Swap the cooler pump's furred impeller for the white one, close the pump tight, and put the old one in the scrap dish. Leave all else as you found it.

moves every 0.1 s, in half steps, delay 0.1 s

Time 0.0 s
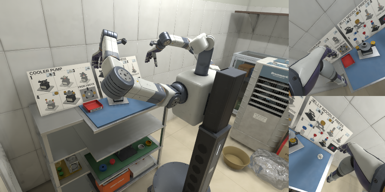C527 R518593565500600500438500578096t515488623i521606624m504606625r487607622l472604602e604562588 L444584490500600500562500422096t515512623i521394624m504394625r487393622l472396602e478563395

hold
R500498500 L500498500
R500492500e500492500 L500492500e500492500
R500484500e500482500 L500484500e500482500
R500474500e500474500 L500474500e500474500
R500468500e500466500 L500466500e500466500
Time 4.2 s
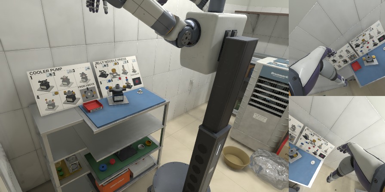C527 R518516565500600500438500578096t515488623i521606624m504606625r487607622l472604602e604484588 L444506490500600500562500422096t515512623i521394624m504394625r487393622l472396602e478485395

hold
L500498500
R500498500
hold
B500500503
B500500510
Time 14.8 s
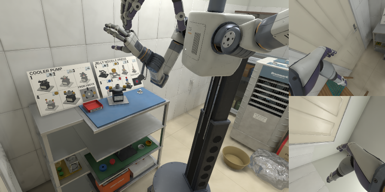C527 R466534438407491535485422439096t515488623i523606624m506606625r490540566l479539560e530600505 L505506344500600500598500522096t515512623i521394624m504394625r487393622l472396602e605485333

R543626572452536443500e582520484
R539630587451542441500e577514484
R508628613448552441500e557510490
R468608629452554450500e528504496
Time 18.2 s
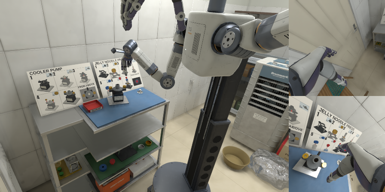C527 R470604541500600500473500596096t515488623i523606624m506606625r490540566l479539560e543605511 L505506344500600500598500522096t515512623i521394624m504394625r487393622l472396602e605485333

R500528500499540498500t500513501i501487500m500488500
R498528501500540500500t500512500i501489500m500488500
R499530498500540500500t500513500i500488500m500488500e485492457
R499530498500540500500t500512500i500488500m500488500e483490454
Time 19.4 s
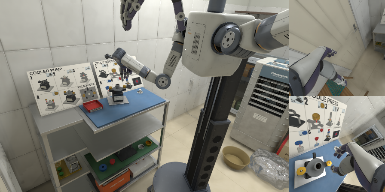C527 R469617541500600499536501593033t515522624i524570625m506571625r490540566l479539560e535601498 L505506344500600500598500522096t515512623i521394624m504394625r487393622l472396602e605485333

Rt500497501i500502500m500501501r500500501l500500501
R500508500502502499500l500500501
R499522498502508499500e503502505
R501532497500510500500e504502510
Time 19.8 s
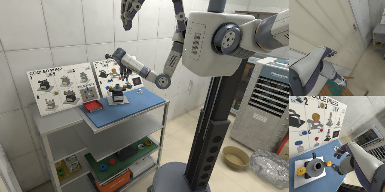C527 R469618541500600500537500593028t515526624i524569625m506569625r490540566l479539560e535601498 L505506344500600500598500522096t515512623i521394624m504394625r487393622l472396602e605485333

R500534500500510500500e504504510
R500526500500508500500e502502506
hold
hold
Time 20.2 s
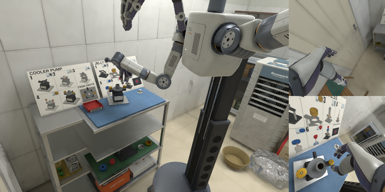C527 R469624541500600500543500590030t515524624i524570625m506569625r490540566l478539560e535601499 L505506344500600500598500522096t515512623i521394624m504394625r487393622l472396602e605485333

hold
R500510500
R500522500e506504513
R500532500e511508524
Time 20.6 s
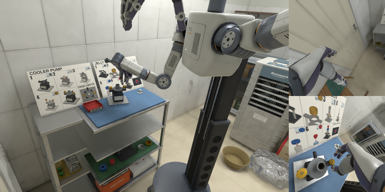C527 R469625540500600500543500590030t515524624i524570625m506569625r490540566l478539560e536601499 L505506344500600500598500522096t515512623i521394624m504394625r487393622l472396602e605485333

R500532500e511508529
R500530500e508508523
R500524500t500506500i500496500m500495500e507506519
R500516500e504504517
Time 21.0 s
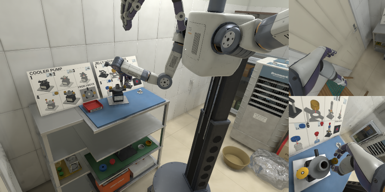C527 R469632540500600500543499590030t515524624i524570625m506569625r490540566l478539560e538603504 L505506344500600500598500522096t515512623i521394624m504394625r487393622l472396602e605485333

R500508500i500496500m500495500e502502515
Rt500501500i500501500m500499500
R501502502499494498500t500507498i500498499m500497498r500500498l501500499
R500502500500468500500t501515495i499495498m500493497r500500497l501500497e528512541
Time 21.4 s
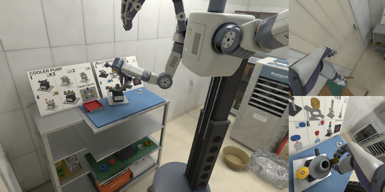C527 R469633540500600500543500590022t515529625i524566625m506565626r490540566l478539560e539604507 L505506344500600500598500522096t515512623i521394624m504394625r487393622l472396602e605485333

R498502501500438500500t501518494i499493498m500492496e557518571
R501500502500414500500t501515495m500492497r500500497l501500497e575516588
R502500503500402500500t501516495i499494499m500491497r500500497
R501500502500396500500t501517495i499494499l500500498e583498608
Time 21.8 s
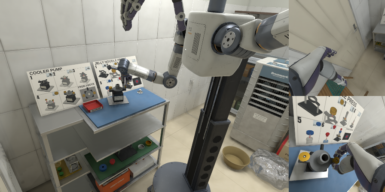C527 R469633540501600500499500600018t516531624i523564624m506564624r490540563l479539556e548606518 L505506344500600500598500522096t515512623i521394624m504394625r487393622l472396602e605485333

R499500503500396500500r500500497l500500498e577484622
R499500503498398501500l500500498
R499500503498396501500
R499500503498400501500r500501497l500501498e550448624
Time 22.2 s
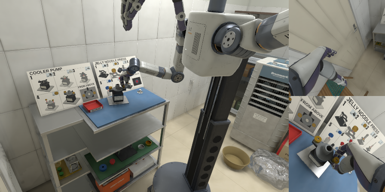C527 R470633540501600501433500575018t516531624i523564625m506564625r490540560l479539554e563604540 L505506344500600500598500522096t515512623i521394624m504394625r487393622l472396602e605485332

R499500503498418501500t500513496i500495499m500494498r500501498
R498500501498476501500t500504499i500498500m500498500r500500501l501500500
R498500501501540502500t500499500i500501500m500501500l500499501
R497502499501582502500t499497500i499503500m500503500
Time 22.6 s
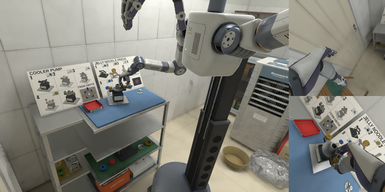C527 R470633541500600500411500546019t517530624i524564625m506564625r490540559l479540553e570596558 L505506344500600500598500522096t515512623i521394624m504394625r487393622l472396602e605485333

R497502499500598500500e449546383
R497500499500604500500
R496500500502606499500i500501500
R497500499502604499500t500498500m500501500r500500502l500500503e417512399
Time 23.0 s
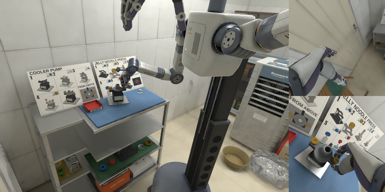C527 R470633540500600500459500591024t516528624i523567625m506567625r490540560l478539553e562605537 L505506344500600500598500522096t515512623i521394624m504394625r487393622l472396602e605485333

R497500499500604500500t499500500i501497500m500496500r500500506l501500506
R498498501500600500500t499499500e414490410
R497498499501584497500e424482399
R499498498501524497500t500504499i500501500m500500499e477494460
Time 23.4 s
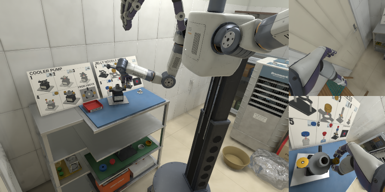C527 R469633541499600500527501596023t515526624i524565625m506564625r490540565l479539559e545606517 L505506344500600500598500522096t515512623i521394624m504394625r487393622l472396602e605485333

R501500497502460499500t501512497i499498499m500496498r500501498l500500499
R504500500500418500500t502517496i499494499m500492497r500500497l500500497
R503498501500404500500t501513497i499495499m500493498e583510578
R498498501501400502500t500513496m500493497r500500497l501500497e581500612
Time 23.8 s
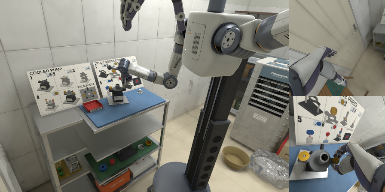C527 R470633540501600500499500600019t517531623i524565625m506565625r490540563l479539557e548606516 L505506344500600500598500522096t515512623i521394624m504394625r487393622l472396602e605485333

R497498502501396502500t498515495i499493498m500493497r500500497e577484636
R494498502498396501500t497516495i499491497l501501498
R491498501498398501500t496515495m502496498r500500497l500500498e557458627
R489496498497400502500t495516495i498487496m502497499l500500498e546448625
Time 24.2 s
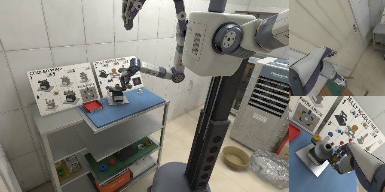C527 R471634541501600501433500574016t518532623i525567625m504559623r491540560l479540554e564604540 L505506344500600500598500521096t515512623i521394624m504394625r487393622l472396602e605485332

R493498497498418501500t499512497i498490498m501498500l500500499e530446607
R494498494497476502500t502505499i501496499m499499500r500500501
R494498490497538502500t504499500i501501500m499501500l500500501
R492498488497582502500t505497500i502503500m499504500
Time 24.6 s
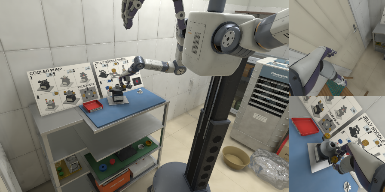C527 R470633542501600501411500546016t513532623i523567625m505559623r491540559l479540553e570596559 L505505345500600500598500522096t515512623i521394624m504394625r487393622l472396602e605485333

R494498490499598503500i501503500m499503500
R494500494500604500500e430534400
R496500500500606500500i500499500e415518421
R497500502502606499500
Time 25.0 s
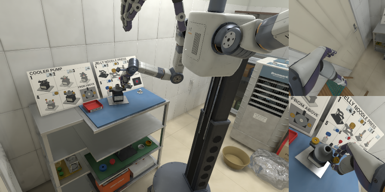C527 R470633540500600500458500591023t518529623i524569625m504565624r491540560l479540554e562605538 L505506343500600500598500522096t515512623i521394624m504394625r487393622l472396602e605485333

R498500501502604499500t497497501i499495500m502503501r499500506l500499506
R497498499500602500500i499495500e416494383
R499496498500584500500t498505499i499498499m502500500l500500504e428486375
R500500496501526497500t501515496i499495498m500493498r500501498l500501498e476494440
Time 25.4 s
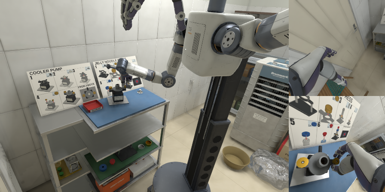C527 R469633541499600500526500596025t515526624i524564625m506567625r490540565l479539559e545606519 L505506344500600500598500522096t515512623i521394624m504394625r487393622l472396602e605485333

R503502498501462497500t502521494i499493498m500489497r500500497l501500497
R504500502500420500500t501516495i499492498r500500497l501501497e570516562
R504500502500404500500r500500497l501501498
R501500502501398502500l501501498e582500611
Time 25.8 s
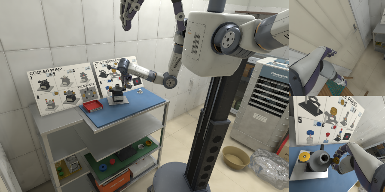C527 R469633540500600500498500600018t518531623i523563625m506564625r490540562l479540556e548606516 L505506344500600500598500522096t515512623i521394624m504394625r487393622l472396602e605485333

R501500502500398500500t498517495r500500497l500500498e577484633
R501500502500398500500r500501497l500500498
R502500503498398501500e564458630
R502500503498404501500r500501498l500501498
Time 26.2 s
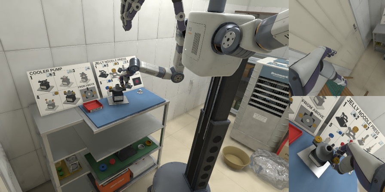C527 R470633540501600501433500574017t517531624i523563625m506564625r490541559l479540554e563604540 L505506344500600500598500522096t515512623i521394624m504394625r487393622l472396602e605485333

R500500504498412501500
R499500503498446501500t497516494r500501498l500501498
R499500503498478501500
hold
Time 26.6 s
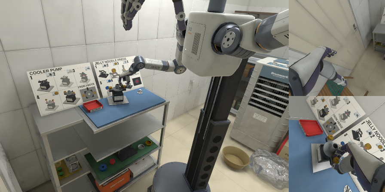C527 R470633540500600501405500533018t517531624i523564625m506565625r490542557l478541552e570594561 L505506344500600500598500522096t515512623i521394624m504394625r487393622l472396602e605485333

Rr499501499
R499500503500502500500
hold
hold
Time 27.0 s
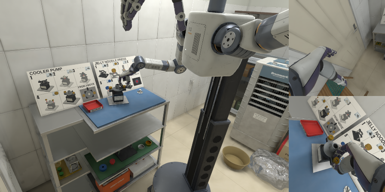C527 R470633540500600500405500532018t516531623i523563625m506565625r490542556l478541551e571594562 L505506344500600500598500522096t515512623i521394624m504394625r487393622l472396602e605485333

R499500503500532500500t499508498i500497499m500495498
R499500503500566500500t500501500i500501500m500499500
R499500503500590500500t500498500i500502500m500502500e464552390
R499500503500598500500t500498500i499503500m500503500
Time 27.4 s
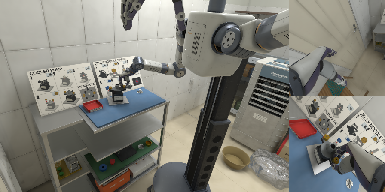C527 R470633540500600500419500558020t517530624i524565625m507565625r489543556l478542551e569599553 L505506344500600500598500522096t515512623i521394624m504394625r487393622l472396602e605485333

R497502499500600500500e431530406
R496502498502602499500i500501500e419518421
R497500499502604499500i500499500
R497498499502602499500t499499501i501497501m500496500r501498510l501498509
